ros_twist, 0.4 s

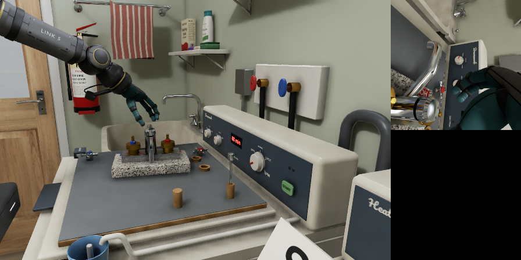R 533 164 166, 38 -30 -88, 66 75 3, 55, tips 13 5 104, 20 75 105, 5 72 105. Base. Camera 414 -615 335, 31 92 -25, 95 -32 0

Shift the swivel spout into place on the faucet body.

twist: {linear: {x: 0.002, y: -0.002, z: 0.006}, angular: {x: 0.08, y: 0.26, z: 0.64}}
gripper: {position: 0.037}
thumb: {thumb_x: 0.000, thumb_y: 0.009, thumb_z: 0.000}
index: {index_x: 0.000, index_y: -0.018, index_z: 0.000}
middle: {middle_x: 0.000, middle_y: -0.012, middle_z: 0.000}
cmd_vel: {linear: {x: 0.000, y: 0.000}, angular: {z: 0.000}}
